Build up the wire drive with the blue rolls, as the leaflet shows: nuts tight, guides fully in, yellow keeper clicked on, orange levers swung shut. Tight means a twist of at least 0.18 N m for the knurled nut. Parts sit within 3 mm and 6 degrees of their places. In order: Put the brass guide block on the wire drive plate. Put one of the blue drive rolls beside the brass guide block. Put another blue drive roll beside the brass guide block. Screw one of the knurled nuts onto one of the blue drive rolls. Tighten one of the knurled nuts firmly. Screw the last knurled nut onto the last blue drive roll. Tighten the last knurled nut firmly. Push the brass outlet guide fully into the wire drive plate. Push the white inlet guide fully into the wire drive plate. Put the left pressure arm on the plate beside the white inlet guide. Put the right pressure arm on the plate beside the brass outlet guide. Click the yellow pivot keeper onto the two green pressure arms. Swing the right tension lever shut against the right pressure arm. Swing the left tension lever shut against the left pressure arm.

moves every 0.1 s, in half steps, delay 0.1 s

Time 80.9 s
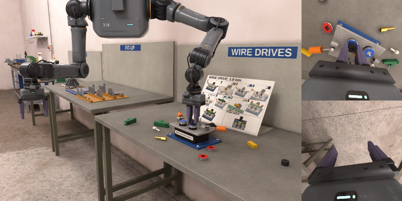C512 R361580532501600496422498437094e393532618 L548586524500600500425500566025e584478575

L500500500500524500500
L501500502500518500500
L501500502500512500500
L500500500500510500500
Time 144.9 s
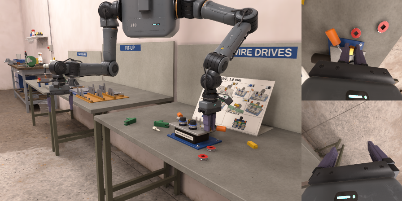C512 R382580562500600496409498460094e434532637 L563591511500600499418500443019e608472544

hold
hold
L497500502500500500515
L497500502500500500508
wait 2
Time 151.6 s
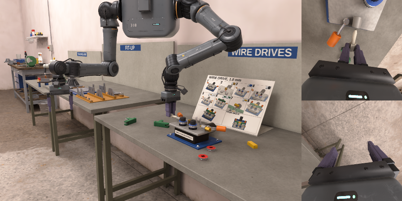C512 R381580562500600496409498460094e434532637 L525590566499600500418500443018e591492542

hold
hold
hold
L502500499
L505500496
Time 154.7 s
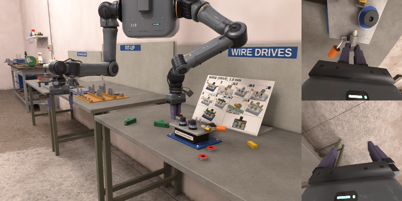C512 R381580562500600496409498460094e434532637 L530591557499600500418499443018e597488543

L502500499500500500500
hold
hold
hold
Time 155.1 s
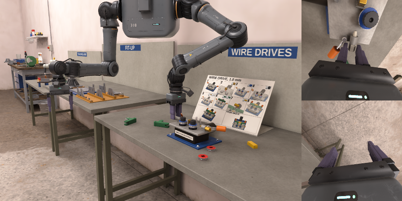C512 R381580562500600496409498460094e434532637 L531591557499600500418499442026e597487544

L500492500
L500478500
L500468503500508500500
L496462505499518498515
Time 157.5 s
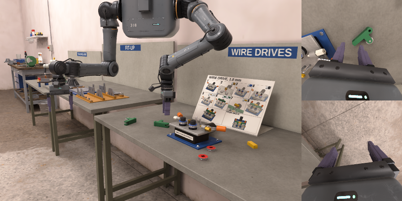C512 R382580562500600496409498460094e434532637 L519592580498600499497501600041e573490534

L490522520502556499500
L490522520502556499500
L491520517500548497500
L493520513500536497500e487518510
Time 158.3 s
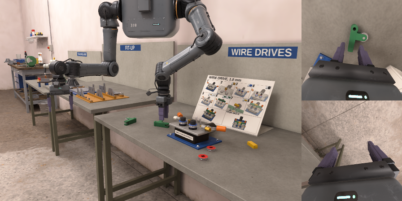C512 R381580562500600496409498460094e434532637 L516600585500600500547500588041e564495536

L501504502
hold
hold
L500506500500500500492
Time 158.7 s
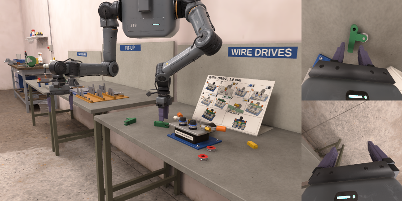C512 R381580562500600496409498460094e434532637 L517600585500600500547500588041e564495536

L502514499
L503520498500498500500
L503526498e513514513
L502528499e518520517
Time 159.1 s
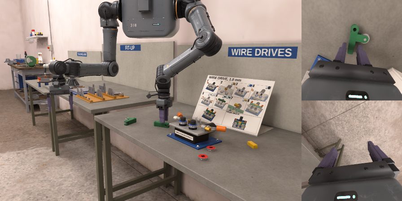C512 R381580562500600496409498460094e434532637 L517605585500600500546500589033e566497537

L500524500e515518516
L499518498
L500512500
L500506500
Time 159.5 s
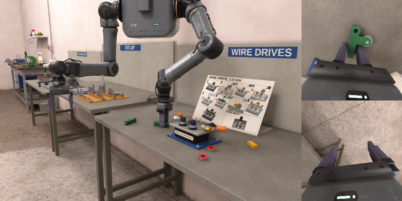C512 R381580562500600496409498460094e434532637 L517609585500600500546500589033e567500540

hold
L500500500
L500500500502500499466
hold
hold
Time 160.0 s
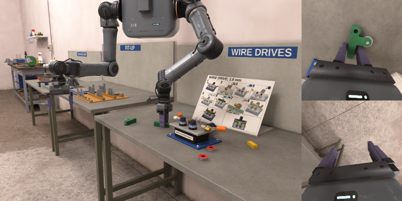C512 R381580562500600496409498460094e434532637 L517609585501600501546499589033e567500540

hold
hold
hold
hold
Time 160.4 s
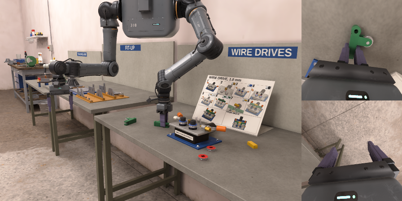C512 R381580562500600496409498460094e434532637 L517609585501600500546499589020e567500540

hold
L500486500
L500470500
L499450498
L500434500
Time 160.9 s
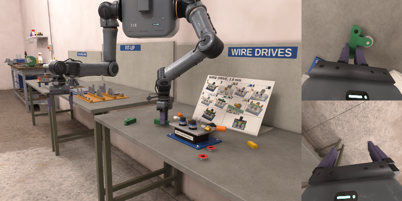C512 R381580562500600496409498460094e434532637 L517603585500600500546499589020e568498538

L502424499500496500500
L502424496498492501500
L507438492498482501500
L513454487500470503500
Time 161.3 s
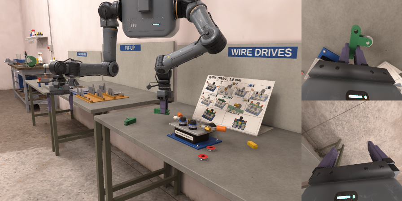C512 R381580562500600496409498460094e434532637 L518587584499600500540501592020e570493535

L517470482499456506500
L521480478498448507500
L521484478496444508500
L520484477495444506500
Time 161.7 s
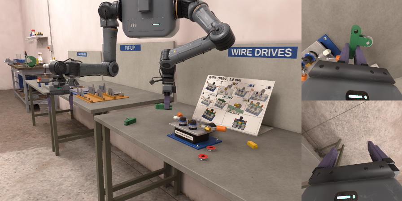C512 R381580562500600496409498460094e434532637 L522582579495600497503503600020e583489537

L522486476496444505500
L523488477499444506500
L523488477499444506500
L523488477499444506500
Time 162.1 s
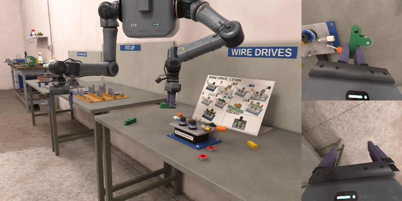C512 R382580562500600496409498460094e434532637 L527579574493600493460504591020e594486540

L522490476501444504500
L523492477501444504500e535482513
L523494477501444504500e533482513
L523494477501444504500e531482514
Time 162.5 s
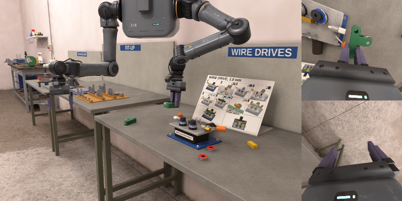C512 R381580562500600496409498460094e434532637 L532577569494599490425501566020e602483544

L523496477502444503500
L523496477504444502500
L524498479504444502500
L524500479502444503500
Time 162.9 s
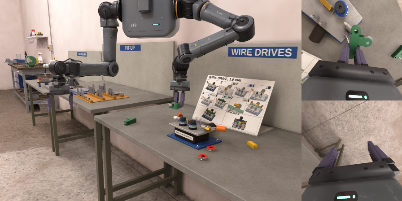C512 R381580562500600496409498460094e434532637 L537576564496599491404498527020e607480547

L524500479504446502500
L524500479507444502500
L523502477507444502500
L524504479507444499500
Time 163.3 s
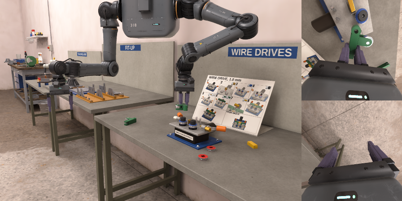C512 R381580562500600496409498460094e434532637 L542577559498600494401497484020e612477550

L522506480507446499500
L521506481506450501500
L517508487506460501500
L511510489506470501500
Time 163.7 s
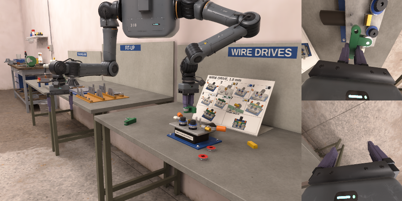C512 R382580562500600496409498460094e434532637 L547579555499600499414499449020e615475552

L507510492503484500500
L503510498500494500500
L500508500
L498506501
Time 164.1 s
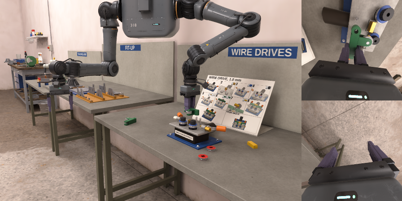C512 R381580562500600496409498460094e434532637 L548581554499600500418499442020e615476552

L500502500
hold
hold
L500502500
L498504501e495498494
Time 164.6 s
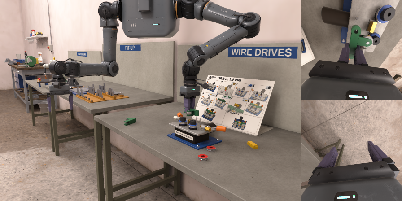C512 R381580562500600496409498460094e434532637 L548581554499600500418499442020e615476552

L500508503
L500510500
L498510501
L500510500
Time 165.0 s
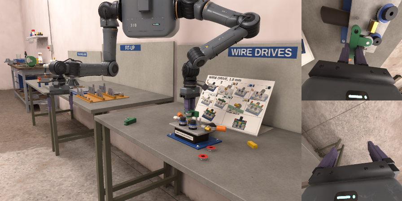C512 R381580562500600496409498460094e434532637 L548583555499600500418499442020e614477551

L500510500
L500510500
L500510500
L500510500
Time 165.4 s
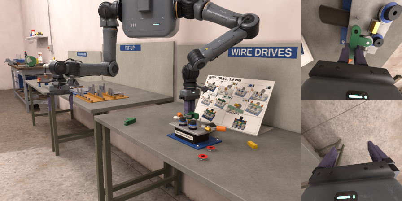C512 R381580562500600496409498460094e434532637 L548586555499600500418499442020e613478552

L500510500
L499510498
L500510500
L500510500
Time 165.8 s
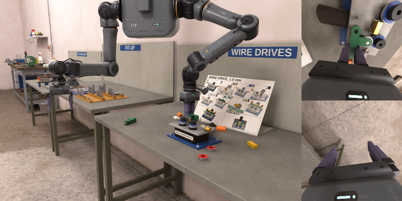C512 R381580562500600496409498460094e434532637 L548588555499600500418499442020e613479552

L500510500
L500510500
L500508500
L500508500
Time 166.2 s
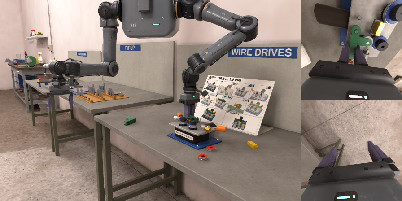C512 R381580562500600496409498460094e434532637 L548591555499600500418499442020e612480552

L500506500
hold
hold
L500500500
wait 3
L500500500500500500515
L500500500500500500507
hold
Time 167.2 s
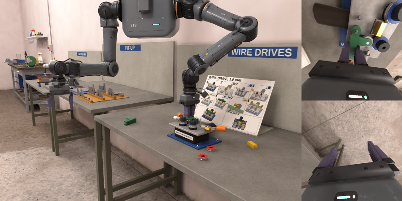C512 R381580562500600496409498460094e434532637 L548592555499600500418499442020e612481552

hold
L500496500
L500488500
L500474497
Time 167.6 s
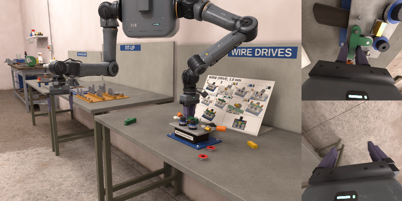C512 R381580562500600496409498460094e434532637 L548591555499600500418499442027e612480552

L499452498
L496442501500502500515
L488446507497506500500
L471460515492512503500
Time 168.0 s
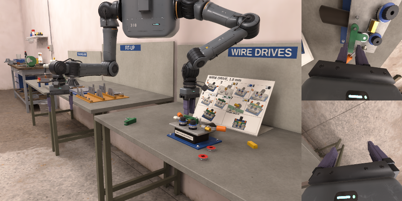C512 R382580562500600496409498460094e434532637 L547581555499600499418499443027e614476551

L447484523488522507500
L427506534483530508500
L415518541482534509500e451550482
L412522543483536511500e449550486
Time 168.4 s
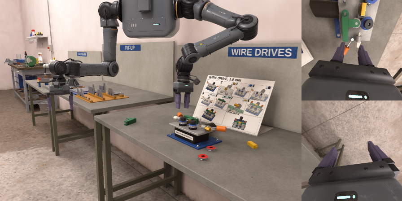C512 R381580562500600496409498460094e434532637 L534578561493599490409489460042e607483548

L412522543486536511500e450548491
L410522544490536510500e447548490
L412522546493536511500e439542487
L412522546496538508500
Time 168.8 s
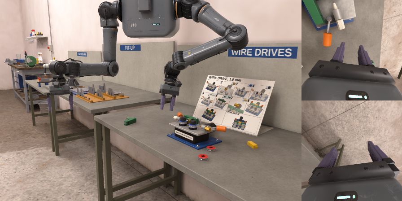C512 R381580562500600496409498460094e434532637 L514583571481597484403479488042e594494546

L412520546499538506500
L413522547501536502500
L414524549500536497500
L415522551502536493500
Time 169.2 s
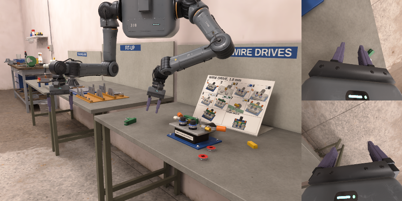C512 R381580562500600496409498460094e434532637 L495589581475596490404477516042e574504545

L417522549503536488500
L420524547502536480500e361538530
L422524546503536475500
L429524542502534473500
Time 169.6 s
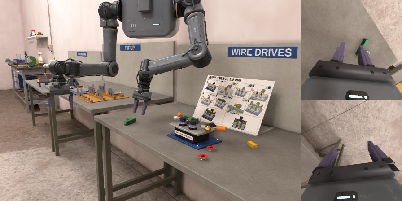C512 R382580562500600496409498460094e434532637 L477594592485599497410487543042e544512551

L444520536503526478500
L463518524501518484500
L483516511501510492500
L495512504
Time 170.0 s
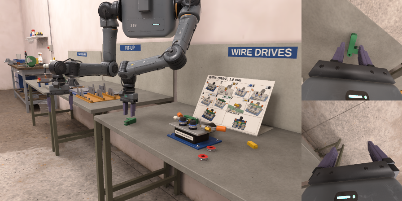C512 R381580562500600496409498460094e434532637 L466599599499600500419499558042e526513559

L500508500
L500506500
hold
hold
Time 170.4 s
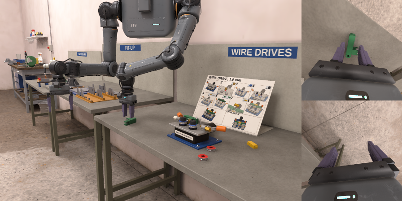C512 R381580562500600496409498460094e434532637 L466600599500600501419499558042e526513560

hold
L502506499499502498492
L500514497
L500522497
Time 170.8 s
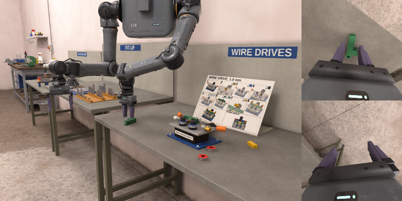C512 R381580562500600496409498460094e434532637 L466602599500600500419500559042e526513560

L502526496498502501500
L503526498
L502524499
L500520500500500500500
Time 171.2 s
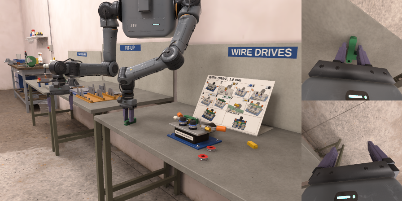C512 R381580562500600496409498460094e434532637 L466607599500600499420500560034e526514561

L499514498
hold
hold
L498500501500500500466
hold
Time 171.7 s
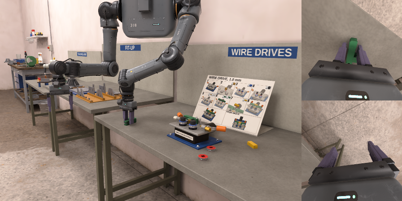C512 R381580562500600496409498460094e434532637 L466609598500600499420500560034e526514561

hold
hold
hold
hold
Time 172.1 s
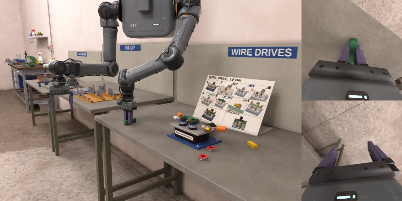C512 R381580562500600496409498460094e434532637 L466609599500600499420501560020e526514561

hold
hold
L503488498
L509474493500496503500
L524460482498490507500
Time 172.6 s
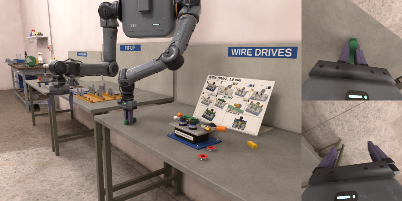C512 R381580562500600496409498460094e434532637 L467607598499600499419500559020e528514560

L541450468499486511500
L558446455498480517500
L573446444496472521500
L580450440496470521500
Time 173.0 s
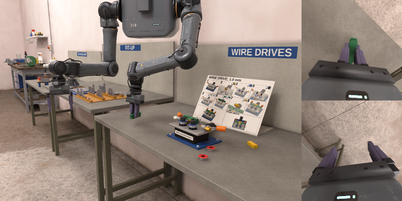C512 R381580562500600496409498460094e434532637 L479595588487599496411490546020e549511549

L582452439495470519500
L583456438494470515500
L587460435495470509500
L589464436494468505500
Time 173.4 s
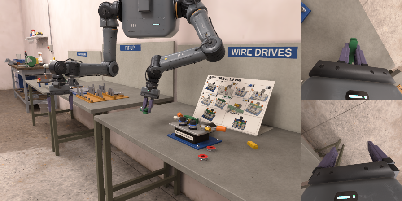C512 R381580562500600496409498460094e434532637 L497585574478597487405481525020e579500543

L590466433494466502500
L591472434496468501500e594436510
L594476435498468497500
L595480434501466494500
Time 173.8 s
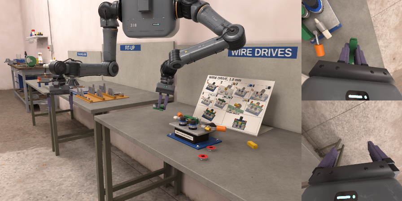C512 R382580562500600496409498460094e434532637 L518578559482596479402482500020e600487545

L597486435502466493500
L598490434504466492500
L598494434508466491500
L598500437514466492500
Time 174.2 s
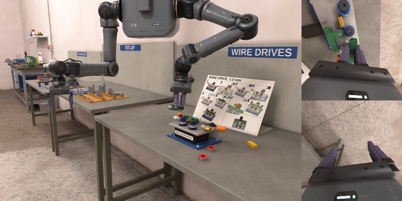C512 R381580562500600496409498460094e434532637 L539576545493598479404488474020e614476551

L597506440518466494500
L593508443520468497500
L587510445522470498500e517470509
L570512456519476498500
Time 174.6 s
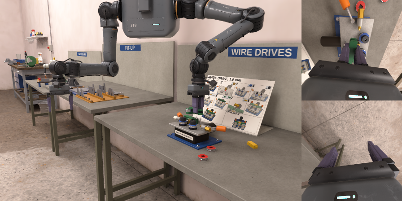C512 R382580562500600496409498460094e434532637 L560578532500600494414497450020e620468555

L548512468512482499500
L523512484507490499500
L509512495
L502508499
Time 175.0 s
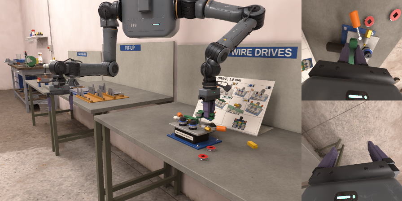C512 R381580562500600496409498460094e434532637 L567581527501600500418501442020e620468554

L500504500
hold
L500500500
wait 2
L500502500
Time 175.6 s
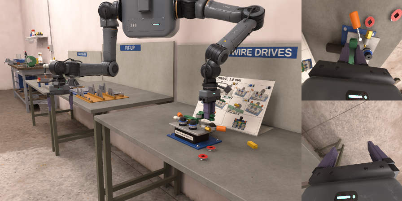C512 R381580562500600496409498460094e434532637 L567581527501600500418501443020e620468554

L500506503
L500508503
L500508500
L502510499
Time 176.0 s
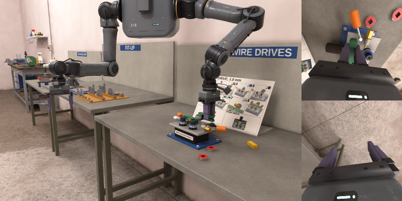C512 R381580562500600496409498460094e434532637 L566583528501600500418501443020e619469554

L500510500
L500510500
L500510500
L500510500
